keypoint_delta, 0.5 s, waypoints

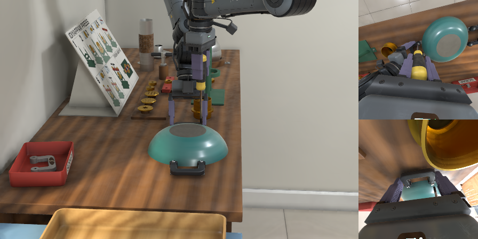R 22 620 1650, -1 87 -50, 100 0 -3, 85. L 57 462 1620, 0 100 0, -45 0 -89, 30. Base. Camera 643, 0 35 94, 100 1 0

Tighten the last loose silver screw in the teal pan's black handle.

R500501500511500499491500500 L502500501532501527463501470 B500500500
